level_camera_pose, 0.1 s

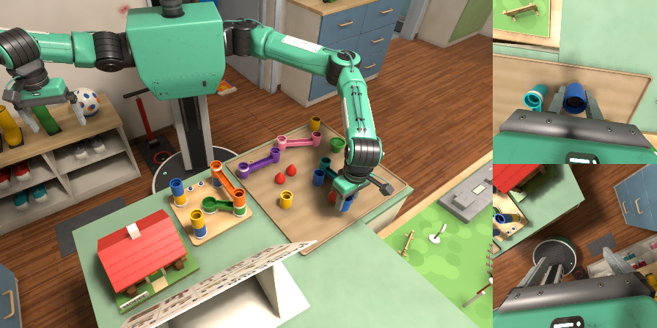R -512 490 640, 0 100 0, -97 0 -23, 110. L 290 728 548, 0 100 0, -86 0 -52, 37. Base. Camera 1561, -1 71 70, 100 1 0
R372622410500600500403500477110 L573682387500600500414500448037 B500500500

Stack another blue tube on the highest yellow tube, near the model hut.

L560674385500600500412500452027
